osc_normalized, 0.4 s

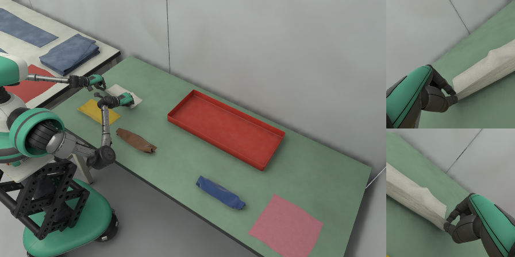R 594 -108 39, 34 -4 -94, 94 -4 34, 0, tips 17 42 122, 16 55 125, 7 45 62, -10 43 56, -22 42 51. L 608 121 40, 33 -4 -94, -94 3 -33, 0, tips 15 -39 125, 16 -52 126, 6 -45 63, -10 -43 56, -22 -41 51. Base. Camera -229 -1110 1274, 55 36 -76, 57 -82 3

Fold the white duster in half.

[-0.068, 0.005, -0.073, 0.001, -0.035, 0.006, 0.99, 0.000, 0.000, 0.000, 0.000, 0.000, 0.000, 0.000, 0.000, 0.000, 0.000, 0.000, 0.000, 0.000, 0.000, 0.000, -0.060, 0.007, -0.072, 0.001, -0.035, 0.002, 1.00, 0.000, 0.000, 0.000, 0.000, 0.000, 0.000, 0.000, 0.000, 0.000, 0.000, 0.000, 0.000, 0.000, 0.000, 0.000, 0.000, 0.000, 0.000]
